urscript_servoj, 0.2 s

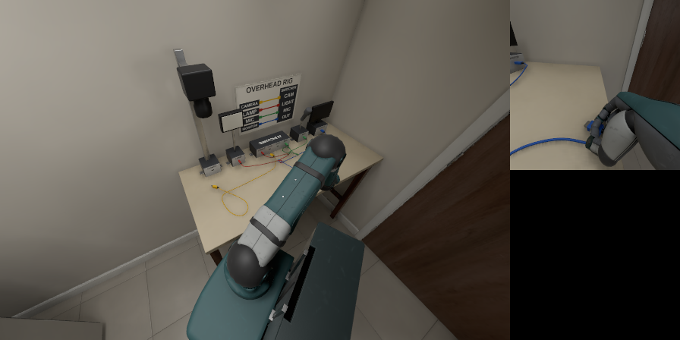R joints 102 54 99 -23 51, -38 -654 870, 38 -45 -81, -76 -65 0, 0, tips 18 42 106, 19 51 107, 6 45 63. Torso joints 677. Base. Head -59 47. Camera -19 104 1629, 36 -59 -73, -86 -52 0
servoj([1.7738, 0.9416, 1.7357, -0.4043, 0.8820])
rq_move(255)
set_thumb([0.018, 0.042, 0.106])
set_index([0.019, 0.051, 0.107])
set_middle([0.006, 0.045, 0.063])
set_torso([0.677])
set_base([0.000, 0.000, 0.0000])
set_head([-1.0269, 0.8138])

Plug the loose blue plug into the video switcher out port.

set_thumb([0.021, 0.060, 0.093])
set_index([0.023, 0.035, 0.095])
